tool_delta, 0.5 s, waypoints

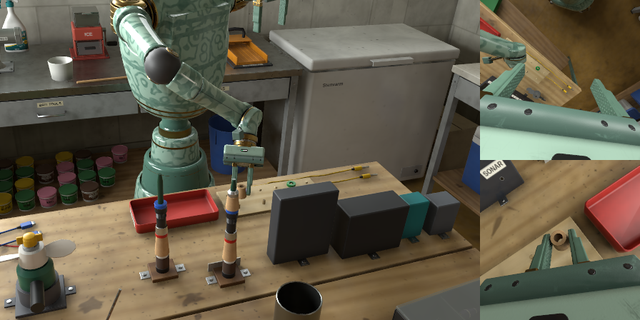R 45 771 1164, -4 71 -71, -100 0 6, 28. L 107 397 1470, 0 100 0, 63 0 78, 110. Base. Camera 827, 3 50 86, 100 -5 0

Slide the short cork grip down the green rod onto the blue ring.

R679565478487499513472 L500500500 B500500500
